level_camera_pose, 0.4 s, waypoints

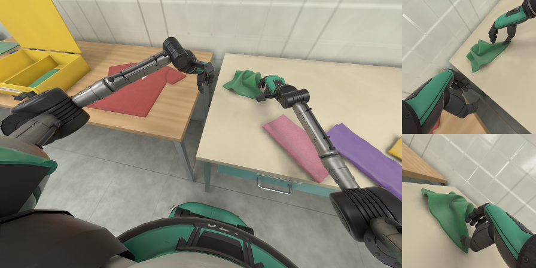R 279 437 528, -2 87 49, -2 -49 87, 33, tips 16 24 124, 21 72 125, 4 72 125, -13 72 122, -27 75 109. L 7 373 488, 6 100 7, -59 9 -80, 35, tips 15 -22 125, 21 -72 126, 4 -72 126, -13 -73 121, -28 -74 109. Base. Head 14 49. Camera 1265, -3 83 55, 100 3 0
R570609382498587549498451587033t500500500i500500500m500500500r500500500l500500500 L502593372506600507441509420035t500500500i500500500m500500500r500500500l500500500 B500500500 E500500

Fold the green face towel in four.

R574611371498588548498452588043t497490501 Lt500501500l500501500
